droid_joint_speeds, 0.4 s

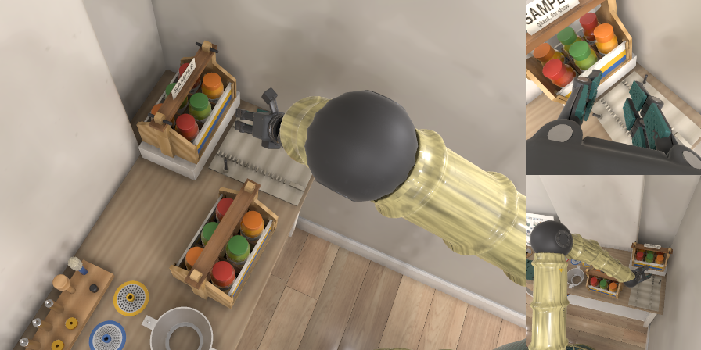R joints 125 -14 -24 116 -9 29 73, 780 -403 981, 64 -32 -70, -70 -61 -36, 45. Torso joints 741. Camera 497 171 2003, 17 -40 -90, -89 -46 4

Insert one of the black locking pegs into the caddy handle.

[-0.38, 0.10, -0.17, -0.16, 0.50, 0.50, -0.88, 0.60, 0.002]
